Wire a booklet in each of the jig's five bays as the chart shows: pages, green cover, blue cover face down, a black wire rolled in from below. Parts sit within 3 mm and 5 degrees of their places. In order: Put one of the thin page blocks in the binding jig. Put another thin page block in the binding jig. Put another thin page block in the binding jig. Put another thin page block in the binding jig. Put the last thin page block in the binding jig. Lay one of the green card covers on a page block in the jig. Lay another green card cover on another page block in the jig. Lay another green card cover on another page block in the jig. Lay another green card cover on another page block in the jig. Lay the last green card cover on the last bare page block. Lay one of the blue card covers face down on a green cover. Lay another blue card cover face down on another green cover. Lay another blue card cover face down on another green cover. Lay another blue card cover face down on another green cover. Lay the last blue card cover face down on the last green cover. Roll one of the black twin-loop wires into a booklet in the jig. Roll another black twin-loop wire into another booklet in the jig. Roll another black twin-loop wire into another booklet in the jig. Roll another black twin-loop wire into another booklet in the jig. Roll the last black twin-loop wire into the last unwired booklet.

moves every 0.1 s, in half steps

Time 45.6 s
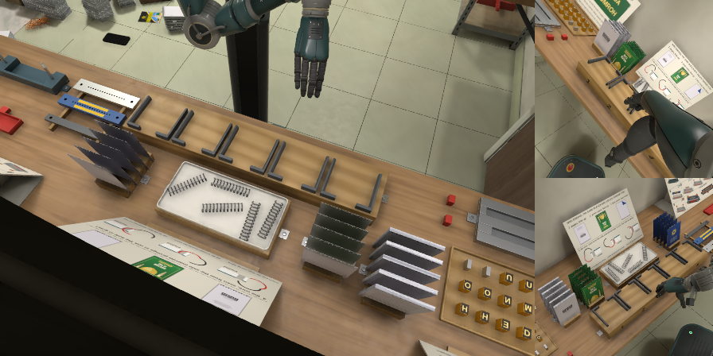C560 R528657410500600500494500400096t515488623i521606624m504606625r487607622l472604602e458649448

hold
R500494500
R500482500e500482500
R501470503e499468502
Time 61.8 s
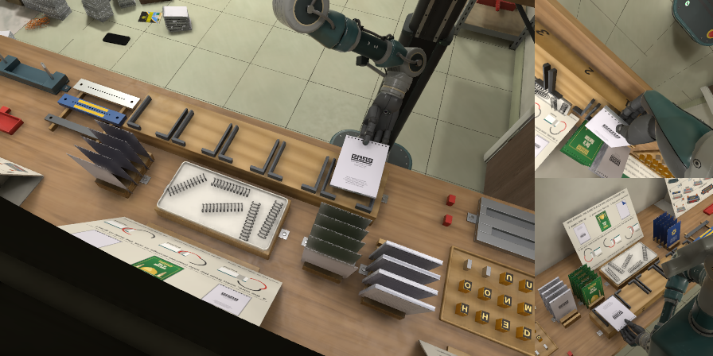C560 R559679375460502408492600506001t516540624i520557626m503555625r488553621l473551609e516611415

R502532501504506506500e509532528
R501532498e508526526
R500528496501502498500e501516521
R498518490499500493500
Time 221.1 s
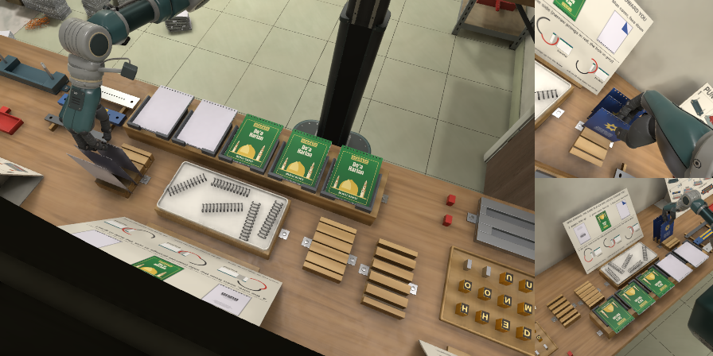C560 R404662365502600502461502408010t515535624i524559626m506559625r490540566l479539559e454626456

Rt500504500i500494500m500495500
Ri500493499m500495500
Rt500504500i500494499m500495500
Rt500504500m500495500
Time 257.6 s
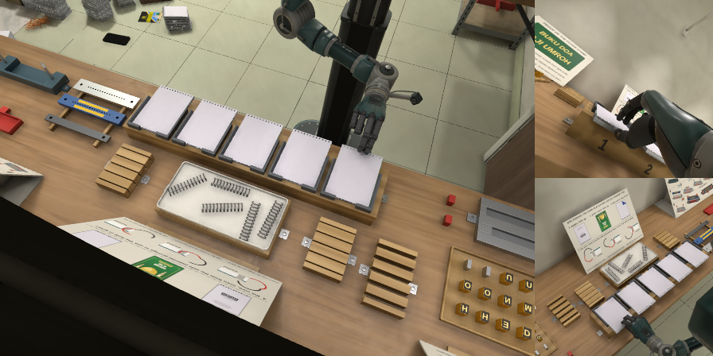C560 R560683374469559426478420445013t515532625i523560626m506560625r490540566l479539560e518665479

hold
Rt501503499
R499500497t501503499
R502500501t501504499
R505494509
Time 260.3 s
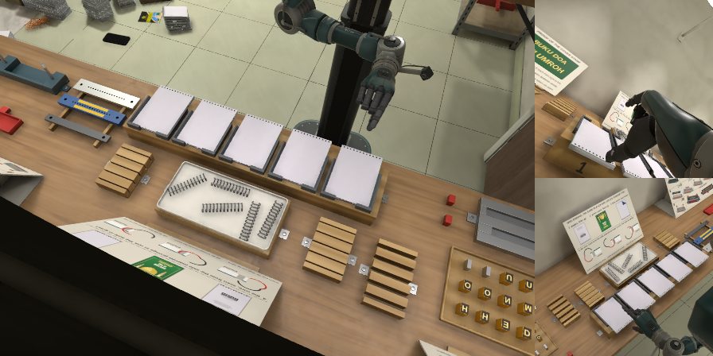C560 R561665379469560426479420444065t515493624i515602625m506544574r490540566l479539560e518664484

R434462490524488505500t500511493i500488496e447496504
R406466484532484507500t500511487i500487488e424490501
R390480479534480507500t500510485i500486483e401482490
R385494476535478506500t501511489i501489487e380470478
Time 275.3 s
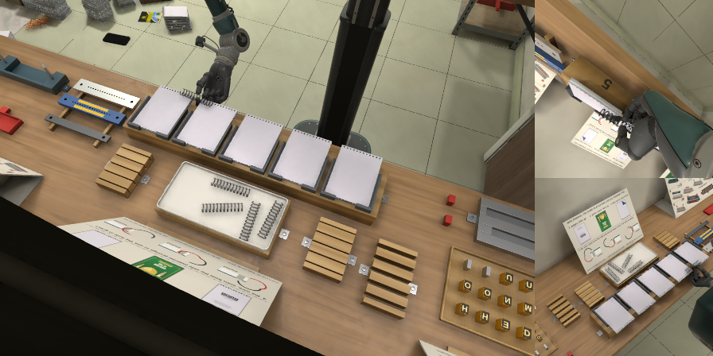C560 R448683416464465413486594468002t517533607i519557609m506543574r490540566l479539559e445607494

Rm500500497r500500497l500500498
R504496502t500503499i500497499m500500497l500500497
R504492502m500500497r500500497
R504484506503500499500m500500497l500501498
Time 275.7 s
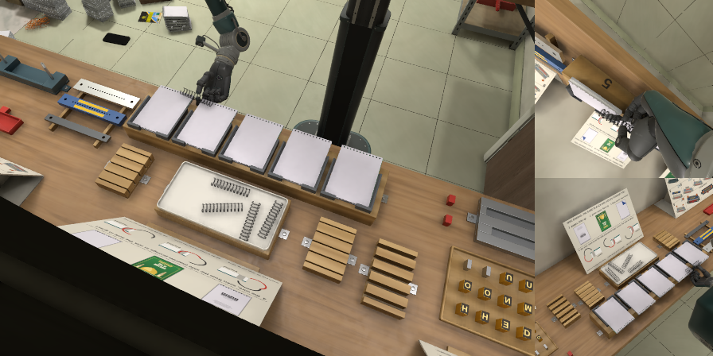C560 R449683416464465413486594468002t517533606i518557608m506543571r490540563l479539557e445607495

R501476512505500498500t501502499r500501498
R488476516519500493500
R473482520536500486500
R460488523549500481500
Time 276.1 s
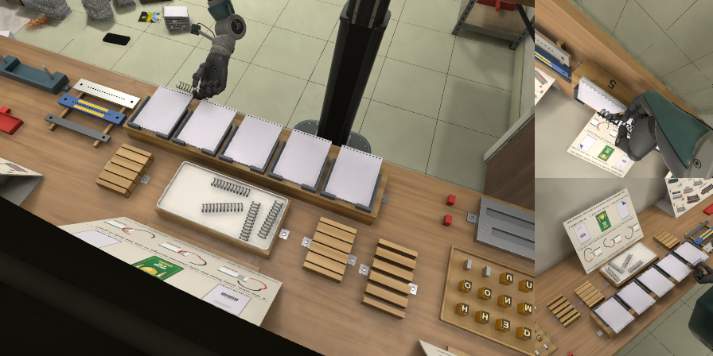C560 R446679419463481409493598482002t517533607i518557609m506543569r490541561l478540556e443595499

R450492525555502482500
R458494522552500480500
R468494516542500482500
R476496513536500486500
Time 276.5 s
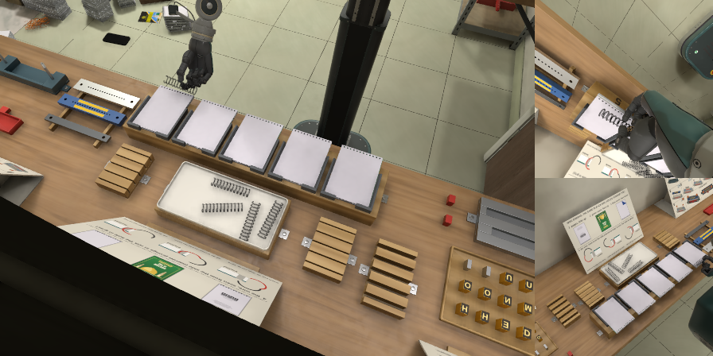C560 R437679424462519409506598518002t518533607i518557609m506543569r490541561l478540556e444579506

R482496509527500491500
R488498506517500493500
hold
R500500500503500499500
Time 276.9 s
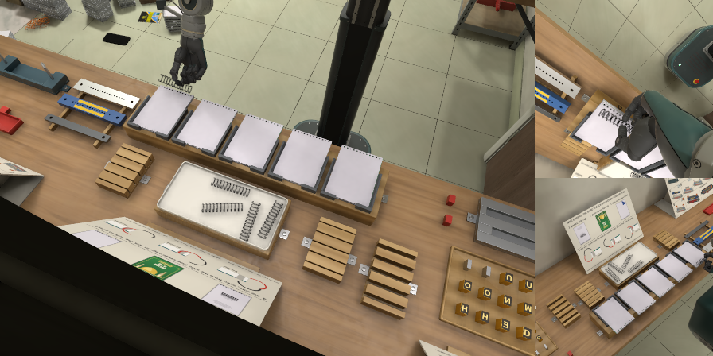C560 R434679425464533413512594531002t518533607i518557609m506543569r490541561l478540556e445575506

hold
hold
R504504506501500498500
R507512512501498494500
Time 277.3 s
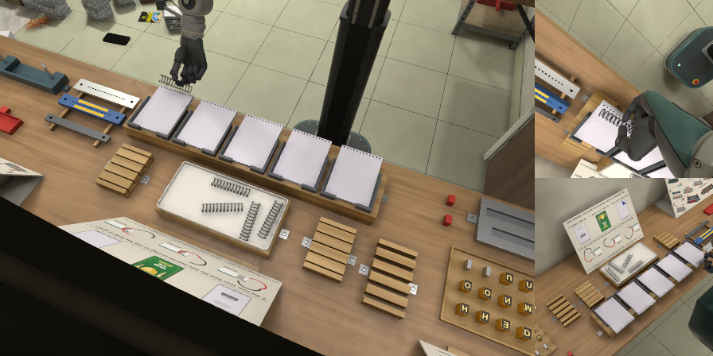C560 R434679425464534413513594532002t518533607i518557609m506543569r490541561l478540556e445575506

R509522518503498490500
R508530520503498488500
R507534514504498491500
R505532504505498494500
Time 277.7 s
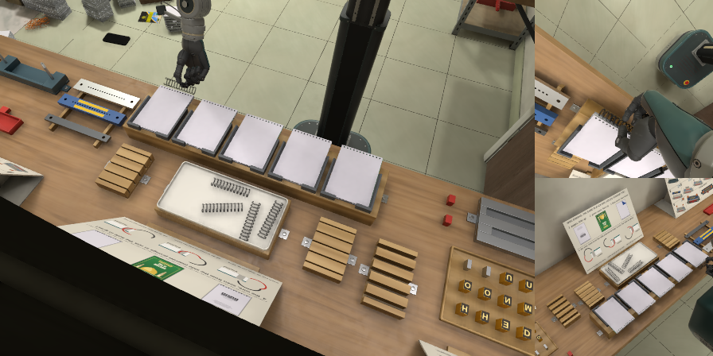C560 R435685429468538413519592534002t518533607i518557609m506543569r490541561l478540556e444577506

R501520494506498496500
R499508488
R497502488
R498500490
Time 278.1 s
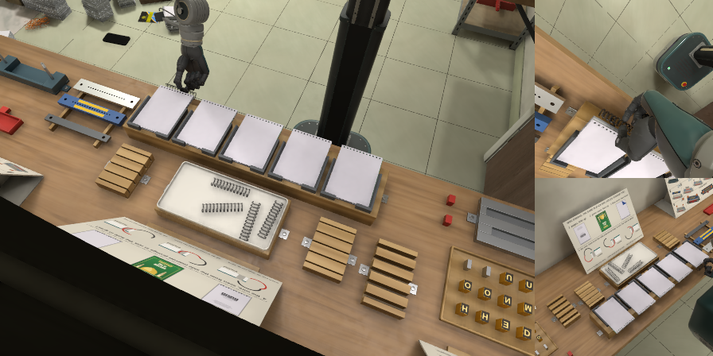C560 R434689427470541414520591537002t518533607i518557609m506543569r490541561l478540556e444580504

hold
hold
R502498501
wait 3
R503496499
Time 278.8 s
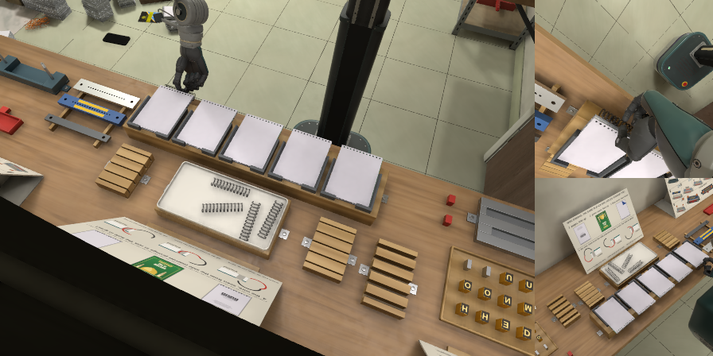C560 R434689426470541414520591537002t518533607i518557609m506543569r490541561l478540556e444580504

R503492499
R502490501
R502488501496500503500
R502488501492500503500
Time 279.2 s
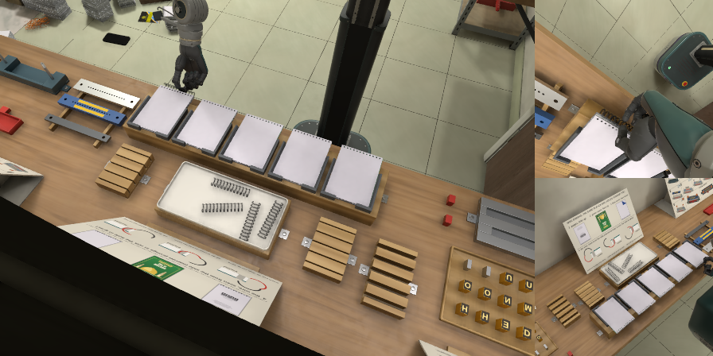C560 R434687426470540414520591536002t518533607i518557609m506543569r490541561l478540556e444579504

R502494501487502505500
R502498501483502507500
R503500499480500508500
R504500497478498509500
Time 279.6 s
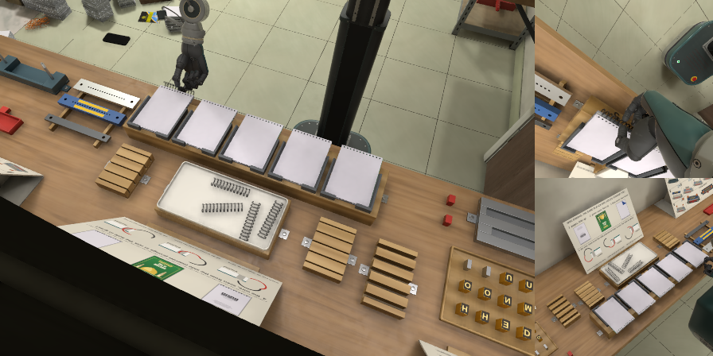C560 R434686426467529410515596525002t518533607i518557609m506543569r490541561l478540556e444580505

R504502497473500509500
R504502497471500510500
R504502497468500511500
R505504498464500514500
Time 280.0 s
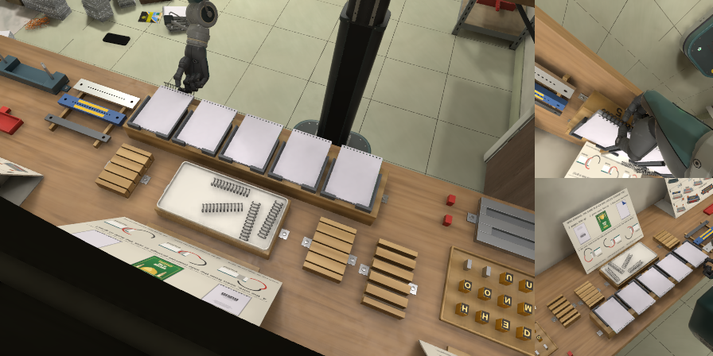C560 R433686426466507406507600505002t518533607i518557609m506543569r490541561l478540556e443585503

R505504498462500515500
R504504497465500512500
R503502499473500509500
R503500499483500507500
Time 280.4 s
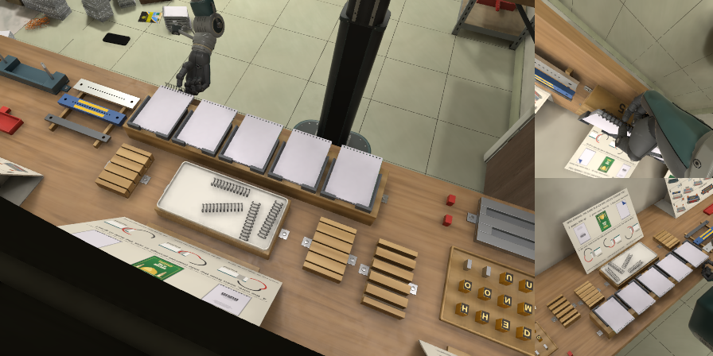C560 R434686426467481408498598480002t517533607i518557609m506543569r490541561l478540556e443595500

R503500499491500505500
hold
hold
R502498501502498501500i500498498
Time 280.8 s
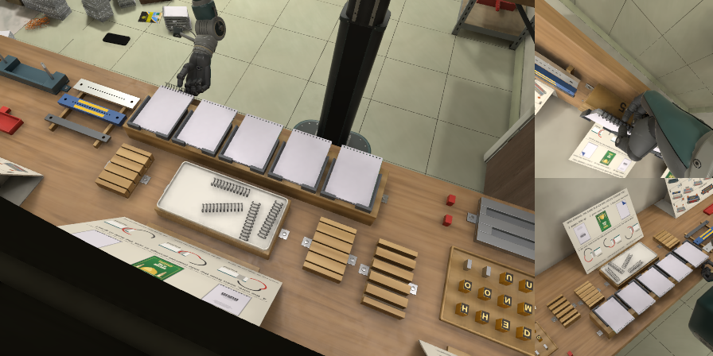C560 R434686426467476409496597476002t517533607i518557609m506543569r490541561l478540556e443597499

R500496500t500501500i500499500
R500494500503498504500t500499500i500501500
R502492501503496504500t500498500i500502500
R500492500503494504500t500497500i500503500
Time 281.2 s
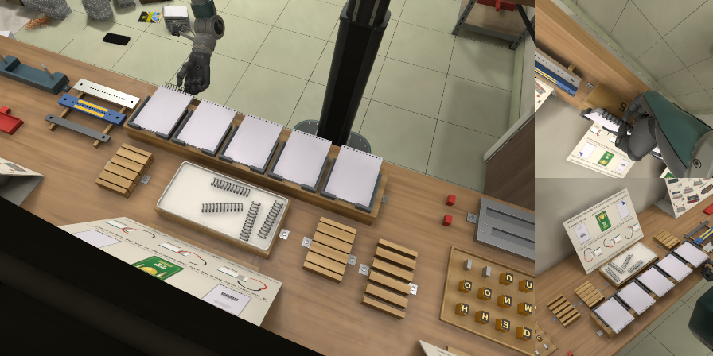C560 R434686426469478408495597478003t517533607i518558609m506543569r490541561l478540556e443595499

R500492500503492504500t500497500i499503500
R499494497503484504500t500494500i499509500m500500501r500500501l500500501
R498496495504474502500t500496500i499509499m500500503r500500502l500500502
R496498494504468502500t500498500i499508499m500500504r500499503l500499503
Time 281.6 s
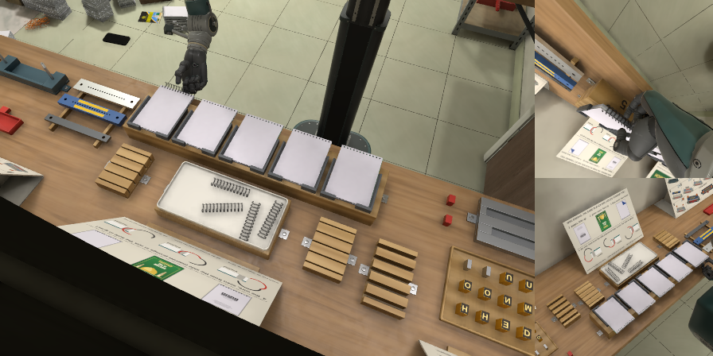C560 R434684425481479404496598480013t517527607i517567608m506543570r490541562l478540556e443593500

R495500491504466500500i500502499m500500504r500499503
R497500492504472500500i500499500
R497500496504480500500i500497500r500500502l501500501
R501500498504490500500
